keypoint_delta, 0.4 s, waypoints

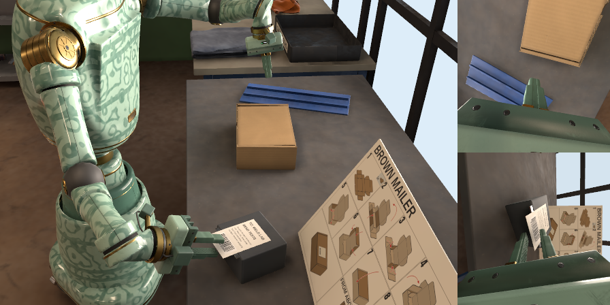R -28 712 725, 80 43 41, 38 -90 21, 25. L 127 634 1413, 17 98 -10, -99 17 0, 0. Base. Camera 794, 0 55 83, 100 0 0

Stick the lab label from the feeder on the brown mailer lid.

R500499501507483503493517495 L500500500495500500504499500 B500500500
